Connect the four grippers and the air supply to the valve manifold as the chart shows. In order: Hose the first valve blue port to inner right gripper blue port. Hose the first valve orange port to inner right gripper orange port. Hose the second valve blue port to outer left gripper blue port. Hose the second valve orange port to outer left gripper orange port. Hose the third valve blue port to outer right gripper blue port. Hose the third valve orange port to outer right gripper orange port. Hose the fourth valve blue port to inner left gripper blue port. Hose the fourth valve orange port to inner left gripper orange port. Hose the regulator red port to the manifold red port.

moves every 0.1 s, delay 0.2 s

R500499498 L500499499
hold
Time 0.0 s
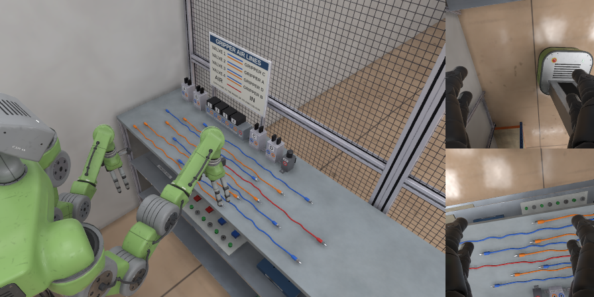C543 R491748457500600500446500584126t518426647i518574647m482574647r482426647e453701392 L383779500500600500554500416126t518574647i518426647m482426647r482574647e369738427

hold
hold
L499499498
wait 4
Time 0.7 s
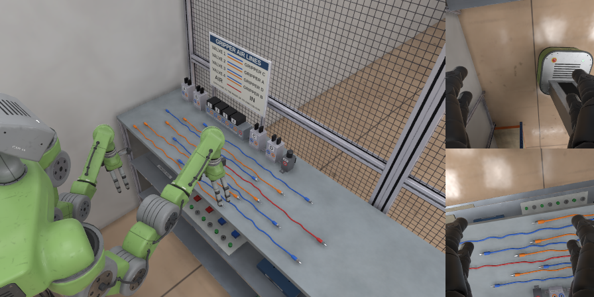C543 R491747457500600500446500584126t518426647i518574647m482574647r482426647e453701392 L383779500500600500554500416126t518574647i518426647m482426647r482574647e369738427

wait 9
R500500497501500499500 L500499499500504500500t500499500i500501500m500501500r500499500
R504500491503499496500t500506500i500494500m500494500r500506500 L500499499500522500500t500494500i500506500m500506500r500494500
R509501484505498493500t500512500i500489500m500489500r500511500 L500499498500541500500t500488500i500512500m500512500r500488500e500500501
R514502476507498490500t500511500i500489500m500489500r500511500 L500499498500550500500t500489500i500511500m500511500r500489500e500498499
R517503470509498487500t500509499i500490499m500490499r500510499 L499499498501552499500t500491500i500511500m500511500r500489500e500497499
R518502467510497485500t500506500i500489500m500489500r500511500 L499499498500552499500t500494500i500511500m500511500r500489500
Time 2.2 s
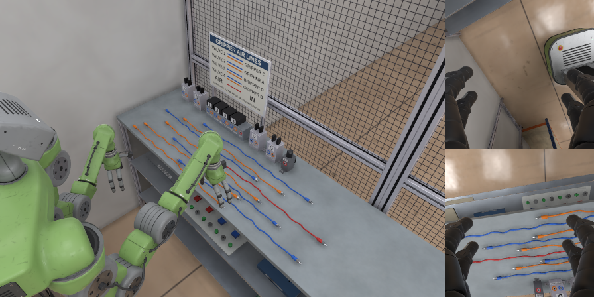C543 R494748453508600505445500583113t518435647i518565647m482565647r482435647e451705387 L383779500500600500516500401113t518565647i518435647m482435647r482565647e369738428

R519499467510497485500t500505500i500489500m500489500r500511500e491517479 L499499498500552500500t500495500i500511500m500511500r500489500e500500501
R518496468511497485500t500505500i500488500m500488500r500512500 L500499499500553500500t500495500i500511500m500511500r500489500
R516496467512497484500t500507500i500489497m500489497r500511497 L500500499500553500500t500493500i500511497m500511497r500489497e500499500
R514493466512497484500t500508499i500489492m500489492r500511492 L500499500501552500500t500492499i500511492m500511492r500489492
R513490466511497485500t500508500i500487486m500487486r500513486e488514479 L501498499501549500500t500492500i500512487m500512487r500488487e500500500
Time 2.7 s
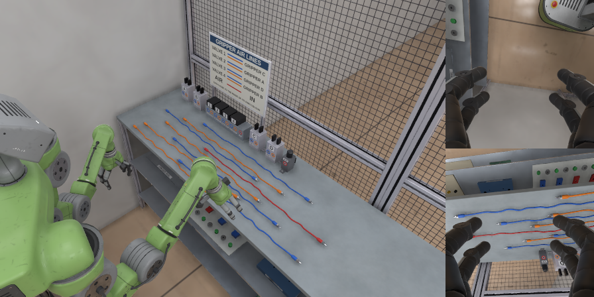C543 R505747437533591526440499580086t518446647i518548647m482548647r482452647e443720367 L383779500500600500427500432087t518554647i518452647m482452647r482548647e369738428

R512488466511497485500t500509497i500488487m500488487r500512487 L506496500504533501500t500491496i500512487m500512487r500488487
R500500499500500500500t500509493i500489492m500489492r500511492 L500499499500500500500t500491493i500511492m500511492r500489492
Rt500509490i500490497m500490497r500510497 Lt500491490i500510496m500510496r500490496
Rt500511487i500494499m500494499r500510499 Lt500489488i500506499m500506499r500494499
Rt500511491i500495500m500495500r500505500 Lt500489491i500506499m500506499r500494499
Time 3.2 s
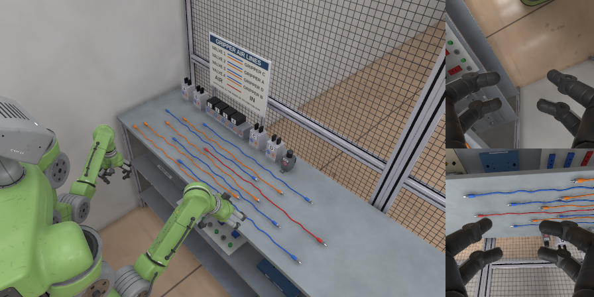C543 R509744427545582537437499578052t518461641i518528631m482528631r482472631e434730352 L383779500500600501404500473052t518539641i518471631m482471631r482529631e369738427

Rt500509495i500495500m500495500r500505500 Lt500492495i500505500m500505500r500495500
Rt500506499i500495500m500495500 Lt500494499i500505500m500505500r500495500
Rt500505500 Lt500495500
Rt500507500 Lt500493500
Rt500504499i500496498m500496498r500504498 Lt500496498i500504498m500504498r500496498
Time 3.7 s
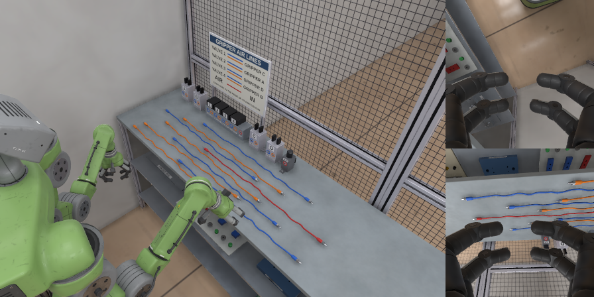C543 R509744428544582535438500578029t518475631i518520631m482520631r482481631e436728355 L384779500500600500404500472030t518525631i518480631m482480631r482520631e369738427

R501498496501500498500t500501500i500499500m500499500r500500499 L505499503501501500500t500499500i500501500m500501500r500499500
R502495489504499495500t500502499i500496498m500496498r500504498e494512490 L515497509503502501500t500498499i500504498m500504498r500496498e501500502
R503491481507498492500t500502500i500502501m500502501r500498501 L526494515505504501500t500492497i500511495m500511495r500489495
R505489474509498490500i500502501m500502501 L534491519507506502500t500498500i500498501m500498501r500502501
R506488472510498489500 L540487521509507502500
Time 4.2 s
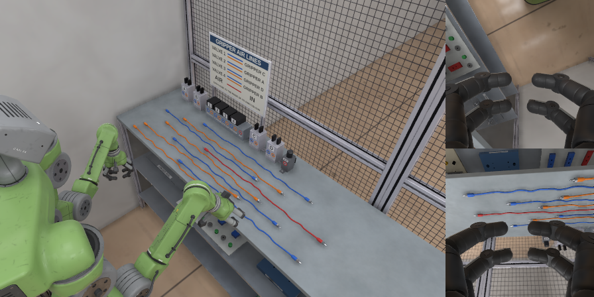C543 R510743426548579539437500577020t518480630i518516629m482516629r482483629e435730353 L388779503499600503403500474020t518519630i518484629m482484629r482516629e369737429

R506489473510497488500 L543486520512509502500
R506489476509498489500 L542483517514511501500
R504491481507499492500 L537481514515512501500
R502495487505499495500 L533480510515512500500
R501498494 L532480506515512500500
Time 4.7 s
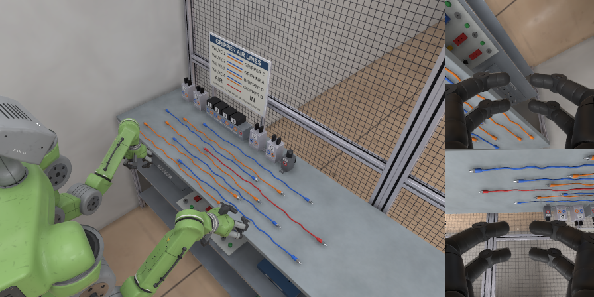C543 R513737413560561553434500575021t518481630i518519631m482519631r482481631e425739340 L410771514498597522400500490021t518518630i518481631m482481631r482519631e376738437

L532480503516512499500
L532479501516512498500
R499499499 L531477498515512498500
L530476495515511498500
L529476491514511497500
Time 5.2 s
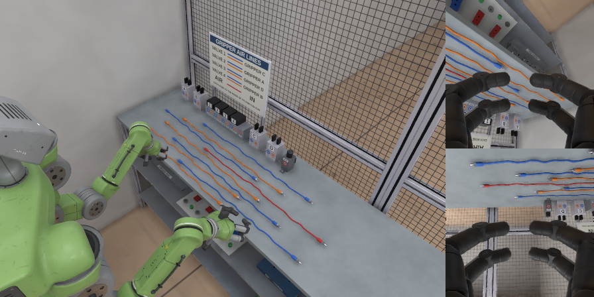C543 R514736411561557555433500574021t518481630i518519631m482519631r482481631e422740338 L428760518506587548401500513021t518518630i518481631m482481631r482519631e380742436

L527476488514512496500
L525475484514512495500
L522473479514512495500
L519473475514511495500
L517474474513511494500
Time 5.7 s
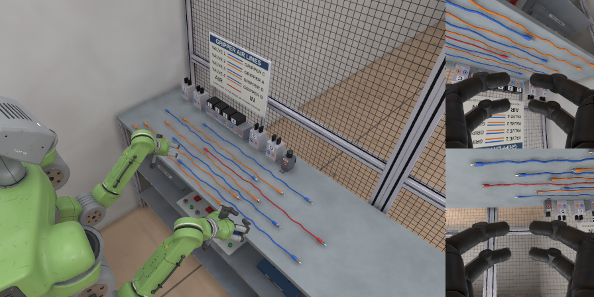C543 R514736411561557555433500574021t518481630i518519631m482519631r482481631e422740338 L443747512524571566406500533021t518518630i518481631m482481631r482519631e379745431

L514478477510509495500
L511483482508507496500
L507489489505505497500
hold
hold
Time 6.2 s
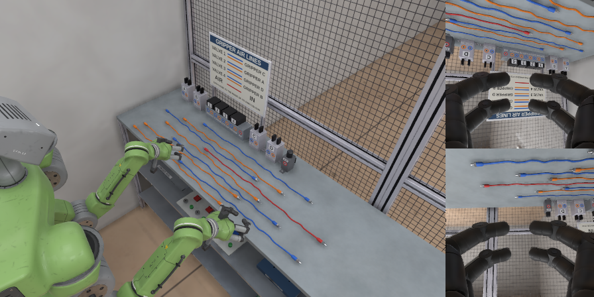C543 R514736411561557555433500574021t518481630i518519631m482519631r482481631e422740338 L452735500540555573413500548021t518518630i518481631m482481631r482519631e374748425

hold
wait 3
R498499498 L498499498
hold
hold
hold
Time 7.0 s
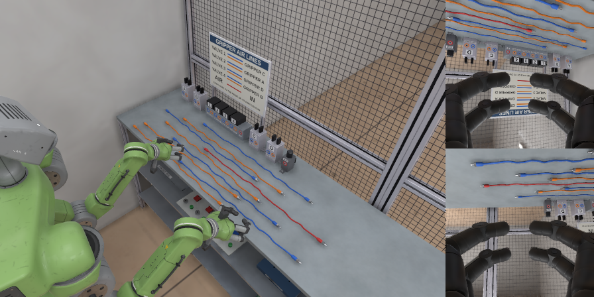C543 R514736411561557555433500574021t518481630i518519631m482519631r482481631e422740338 L452734500542554573413500549021t518518630i518481631m482481631r482519631e374748424

R499501500 L499501499
R499508500e500508500 L499507499e500508500
R499516499e500517500 L499515499e500517500
R499523499e499522500 L499523500e499522499
R499525499e499523499 L499525500e497523499
R499525499e499523499 L499525499e498523499
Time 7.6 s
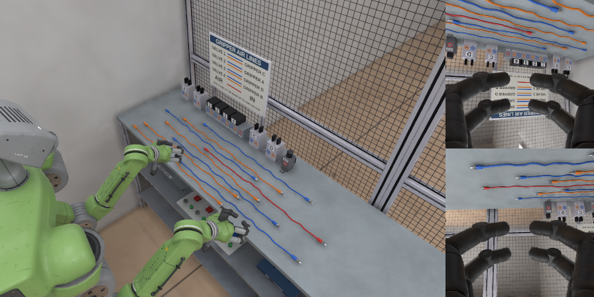C543 R513740411561557555433500574021t518481630i518519631m482519631r482481631e422744338 L452738500542554573413500549021t518518630i518481631m482481631r482519631e373752424

R499522499e500523500 L499523499e499523500
R499521499e500522500 L499520499e500522500
R499519499e501521501 L499518500e501521501
R499513499e502518502 L499513499e503519502
hold
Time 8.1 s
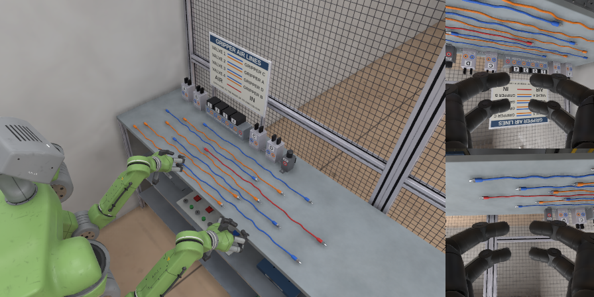C543 R514753411561557555433500574021t518481630i518519631m482519631r482481631e421756338 L452751500542554573413500549021t518518630i518481631m482481631r482519631e373764423

hold
R499499500
hold
L499500500
hold
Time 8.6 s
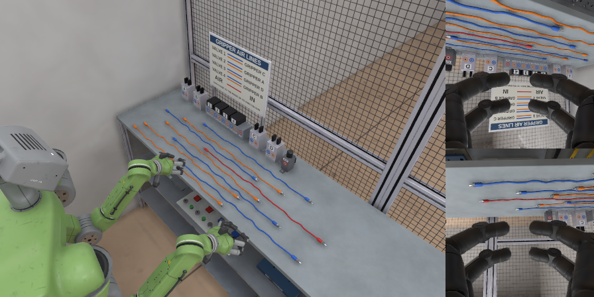C543 R514756410561557555433500574021t518481630i518519631m482519631r482481631e422761338 L452754500542554573413500549021t518518630i518481631m482481631r482519631e373768424

B503504501
B509511503
B515519505
B521525506
B526532508
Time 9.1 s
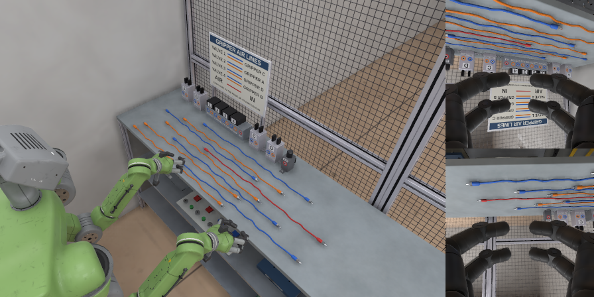C543 R514756414561557556433499574021t518481630i518519631m482519631r482481631e422761341 L451754503541554574413500549021t518518630i518481631m482481631r482519631e374768426

B531538509
B534543511
B538547512
B540550512
B542553513
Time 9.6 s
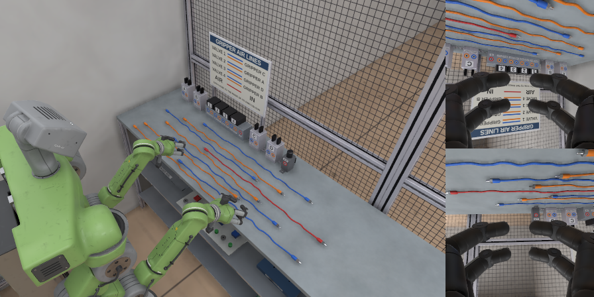C543 R515756444559557558430500571021t518481630i518519631m482519631r482481631e425761365 L449754531539554575411500546021t518518630i518481631m482481631r482519631e374769449

B543554514
B544555514
B544554513
B543553513
B540550513
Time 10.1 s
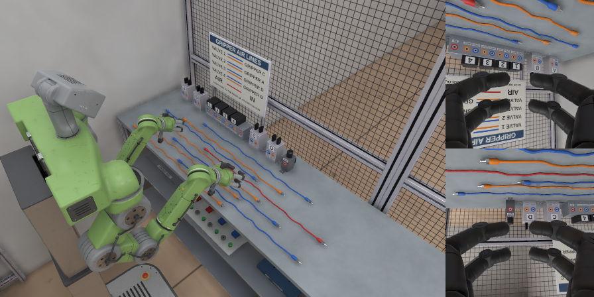C543 R514756488556557560427500568021t518481630i518519631m482519631r482481631e429761404 L445755572535554576409500542021t518518630i518481631m482481631r482519631e374768485

B537546512
B534542510
B530537509
B525531508
B519524506
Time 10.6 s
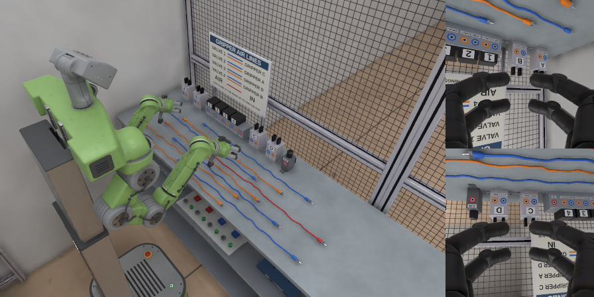C543 R512756526553557562424500565021t518481630i518519631m482519631r482481631e430761439 L439755607532554578407500538021t518518630i518481631m482481631r482519631e371768518

B513517504
B508509502
hold
hold
hold
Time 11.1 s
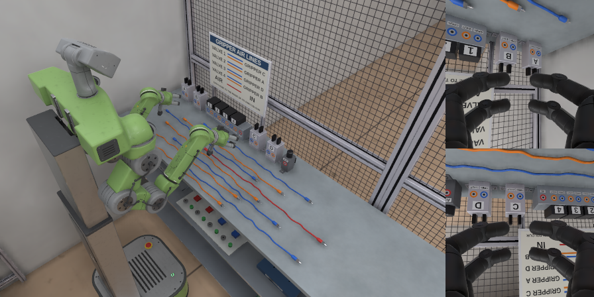C543 R510756541552557563423500564021t518481630i518519631m482519631r482481631e430761455 L436755621530554578407501536021t518518630i518481631m482481631r482519631e370768533

hold
hold
R498503500497501502500 L499504504496502501500
R496506498494501505500 L499507505492504503500
R495509496491502507500 L500510506489506505500
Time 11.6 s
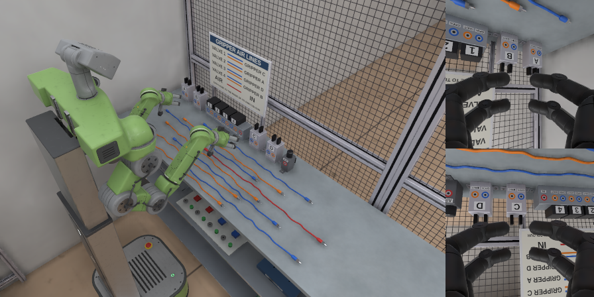C543 R511756540552558563423500564021t518481630i518519631m482519631r482481631e431761455 L436755620531555578407500536021t518518630i518481631m482481631r482519631e370768533

R494511494489502509500 L501512507487507506500
R494512494488503510500e512495515 L500513508486508507500
R493513495488503511500 L500514509485508507500
R493513495487503511500e514494517 L500514510485508508500e507491513
R493513494487503511500 L500514509485508509500
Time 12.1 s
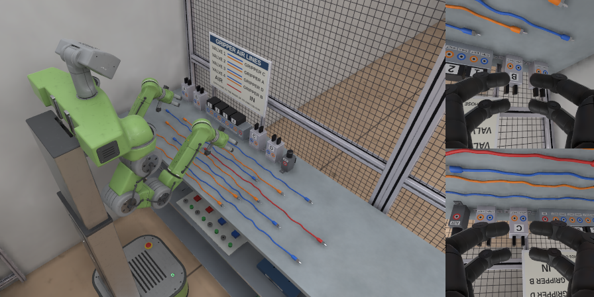C543 R508763538544575549426500567021t518481630i518519631m482519631r482481631e435757459 L437762623532574560412500547021t518518630i518481631m482481631r482519631e375764540

R494513494487503512500e514493517 L500514509484508510500e509489516
R494514494487503512500 L501514509485508510500
R494513495488502512500 L501515510486509510500
R494514495488502512500e513492515 L501514510486509510500e508490515
R494514494488503512500 L501515509487508511500
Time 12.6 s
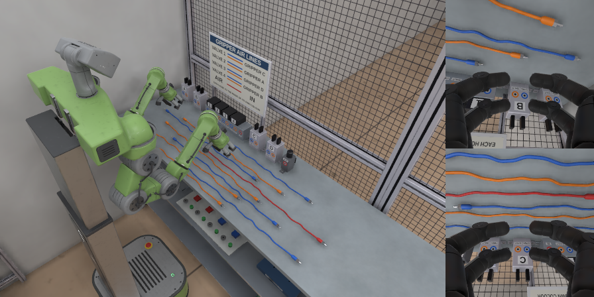C543 R504771535528592528429500571021t518481630i518519631m482519631r482481631e442754467 L437771628524591532420500560021t518518630i518481631m482481631r482519631e382754553

R494514495488503512500 L502515509487508512500
R494513495489503511500 L502514509488508511500
R494511495491502510500e510490511 L501513507490507510500e509491514
R495509495493502508500 L501509505493505508500
R497507496494501506500 L501506503494504507500
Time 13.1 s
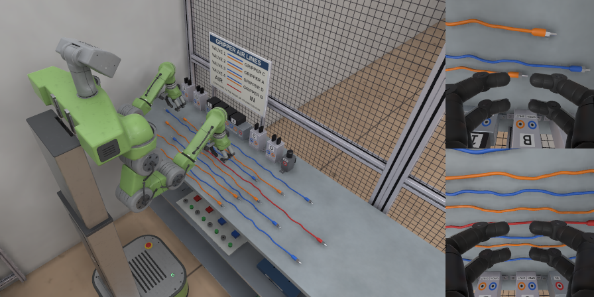C543 R501779532508599507433500574021t518481630i518519631m482519631r482481631e448747474 L438780633508599507430500572021t518518630i518481631m482481631r482519631e391744567

R498503497 L500502501
R499501498499500501500
L499499499
hold
B500499500
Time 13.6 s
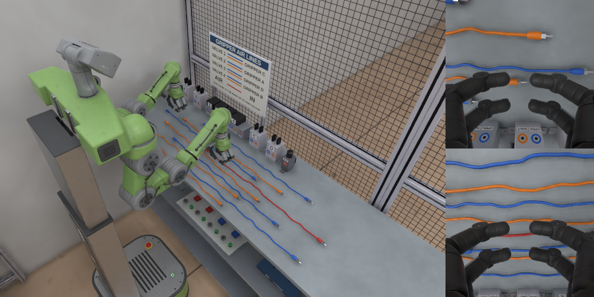C543 R499782531500600500434501575021t518481630i518519631m482519631r482481631e450744477 L438782634500600500434500575021t518518630i518481631m482481631r482519631e395740573

B503491500
B507478500
B512463500
B515453500
R505501495 B517448499
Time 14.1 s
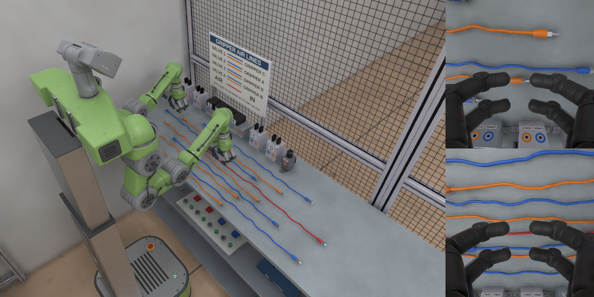C543 R503781528501600499434501575021t518481630i518519631m482519631r482481631e454744474 L442783632501600500434501575021t518518630i518481631m482481631r482519631e399740571

B516450499
B514458500
B509472500
B504487500
hold
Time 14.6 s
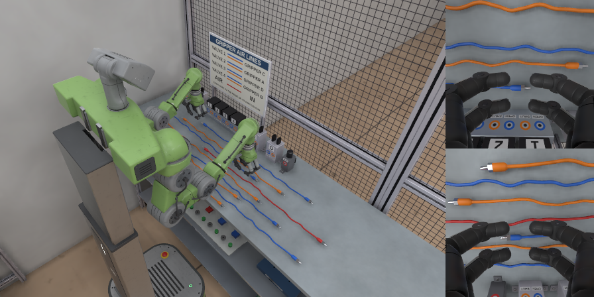C543 R529782513500600500434500575021t518481630i518519631m482519631r482481631e477744461 L468782616499600501434499575021t518518630i518481631m482481631r482519631e422740557

hold
hold
hold
hold
hold
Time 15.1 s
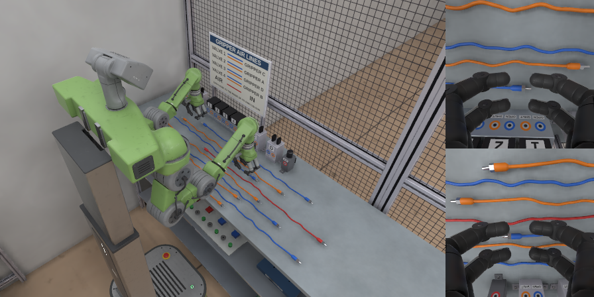C543 R528781513501600499434501575021t518481630i518519631m482519631r482481631e479744459 L466782617501600500434500575021t518518630i518481631m482481631r482519631e425740555

hold
hold
hold
R503499498500503500500 L503508506
R508500496500505500500 L508518513
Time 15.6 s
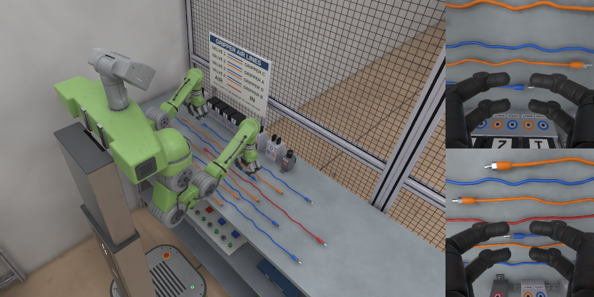C543 R529782513500600500434500575021t518481630i518519631m482519631r482481631e479744459 L468782617500600500434500575021t518518630i518481631m482481631r482519631e425740555

R512501495500508500500 L511525517
R514500495500509500500 L511527519
R515499495500510500500 L510527519
R515499494500511500500 L508525516
R515499493500511500500 L505523510
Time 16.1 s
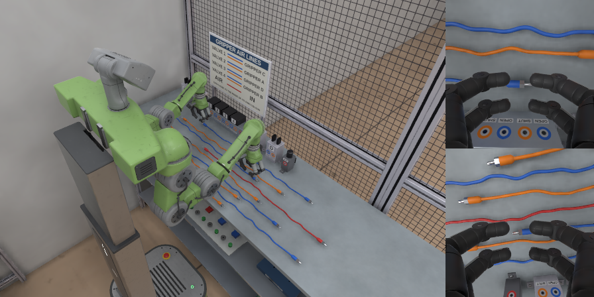C543 R534782511500600499444500583021t518481630i518519631m482519631r482481631e482744460 L472794625500600499434500575021t518518630i518481631m482481631r482519631e429742561

R515499493500511499500 L503522504
R516499493500511499500e510498502 L501519500
R516499493500511500500e510495501 L499515497
R516499494501512500500 L495508494
R516500494501511500500 L492503491
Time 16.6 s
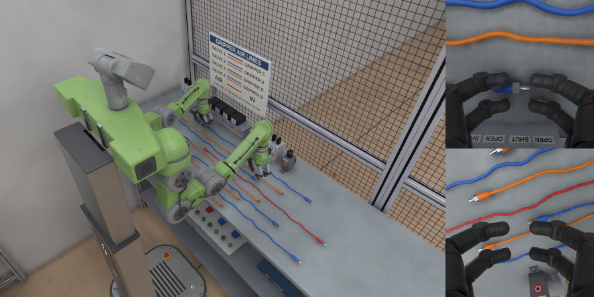C543 R543782508500600499462501593021t518481630i518519631m482519631r482481631e487744461 L475806629500600500434500575021t518518630i518481631m482481631r482519631e431744565

R515500494500511499500 L489501490
R515499494500511499500 L488500490
R516499494500511500500 L490494491
R516499494500511500500 L492487492
R516499494500511499500e509489500 L496477495499497500500e499499499
